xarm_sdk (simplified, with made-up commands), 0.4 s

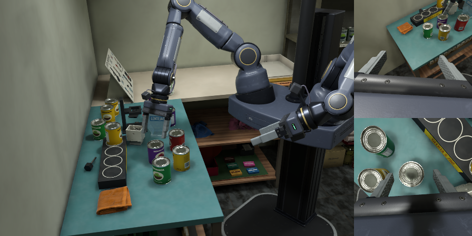R 483 -315 129, 38 11 -92, 29 -96 0, 83. L 457 151 283, 44 -74 -51, -90 -37 -24, 110. Base. Camera 1189 619 766, -60 -67 -44, -73 68 -4
right.set_servo_cartesian([483.5, -314.9, 129.3, 179.7, -23.2, 16.9])
right.set_gripper_position(642)
left.set_servo_cartesian([457.4, 151.5, 283.1, -154.7, -56.0, -89.0])
left.set_gripper_position(850)
base.move(0.0, 0.0, 0.0)

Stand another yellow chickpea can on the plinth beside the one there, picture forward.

right.set_servo_cartesian([468.1, -278.5, 124.4, 180.3, -21.5, 34.9])
left.set_servo_cartesian([457.2, 151.5, 283.2, -154.6, -56.0, -89.1])
base.move(0.0, 0.2, 0.0)
